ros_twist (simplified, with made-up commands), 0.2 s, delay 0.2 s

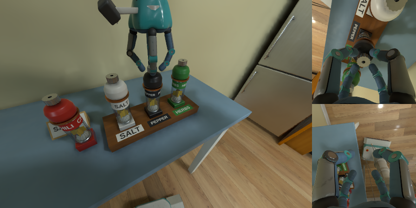R 296 -413 1124, -1 0 -100, -80 59 1, 49, tips 0 -31 123, 32 0 123, 0 32 123, -32 0 123. L 414 -65 1020, -1 -1 -100, 11 99 -1, 33, tips 0 23 123, 24 0 123, 0 -24 123, -23 0 123. Base. Head -13 42. Camera 158 -18 1126, 73 -16 -67, -22 -98 0

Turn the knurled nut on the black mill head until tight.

right_twist: {linear: {x: 0.000, y: 0.000, z: 0.000}, angular: {x: 0.00, y: 0.00, z: 0.00}}
right_gripper: {position: 0.050}
right_thumb: {thumb_x: 0.000, thumb_y: 0.000, thumb_z: 0.000}
right_index: {index_x: 0.000, index_y: 0.000, index_z: 0.000}
right_middle: {middle_x: 0.000, middle_y: 0.000, middle_z: 0.000}
right_ring: {ring_x: 0.000, ring_y: 0.000, ring_z: 0.000}
left_twist: {linear: {x: -0.002, y: 0.001, z: -0.002}, angular: {x: 0.00, y: 0.00, z: -0.52}}
left_gripper: {position: 0.019}
left_thumb: {thumb_x: 0.000, thumb_y: -0.018, thumb_z: 0.000}
left_index: {index_x: -0.018, index_y: 0.000, index_z: 0.000}
left_middle: {middle_x: 0.000, middle_y: 0.018, middle_z: 0.001}
left_ring: {ring_x: 0.017, ring_y: 0.000, ring_z: 0.001}
cmd_vel: {linear: {x: 0.000, y: 0.000}, angular: {z: 0.00}}
head: {pan: 0.00, tilt: 0.00}
